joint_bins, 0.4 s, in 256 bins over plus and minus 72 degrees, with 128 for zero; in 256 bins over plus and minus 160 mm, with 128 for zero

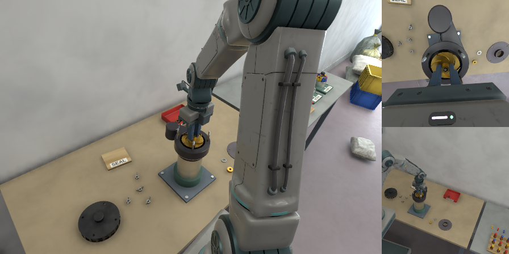R joints 42 18 6 121 -2 41 -29, 388 -248 1016, 0 0 -100, -10 -99 0, 18. Torso joints 580. Base. Camera 65 210 1529, 45 -61 -65, -75 -66 10

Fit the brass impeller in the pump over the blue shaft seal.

128 131 128 129 128 124 128 1 128 128 128 128
